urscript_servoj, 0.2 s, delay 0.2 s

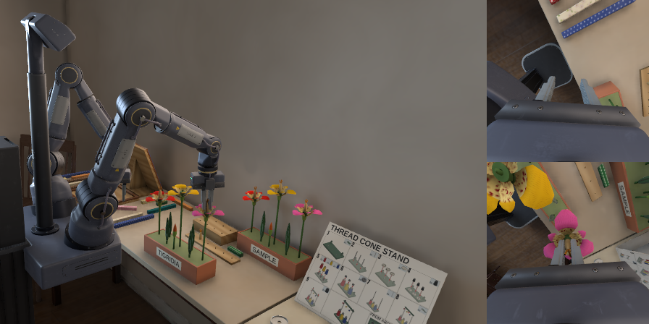R joints 10 11 0 105 -23 61 -63, 407 -331 288, 3 -1 -100, 89 -45 3, 11. L joints -37 24 -17 133 -22 34 100, 302 118 182, -1 0 -100, 86 -50 -1, 50. Torso joints 577. Base. Camera -552 -1445 925, 68 67 -30, 72 -69 8
servoj([0.1759, 0.1860, -0.0040, 1.8314, -0.4068, 1.0592, -1.0969]) # right
rq_move(229) # right
servoj([-0.6398, 0.4194, -0.2900, 2.3160, -0.3861, 0.5896, 1.7515]) # left
rq_move(139) # left
set_torso([0.577])
set_base([0.000, 0.000, 0.0000])

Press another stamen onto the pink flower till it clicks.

servoj([0.1792, 0.1999, -0.0076, 1.8524, -0.4062, 1.0322, -1.0832]) # right
rq_move(255) # right
servoj([-0.6387, 0.4211, -0.2893, 2.3136, -0.3851, 0.5907, 1.7503]) # left
set_base([0.000, 0.000, -0.0001])
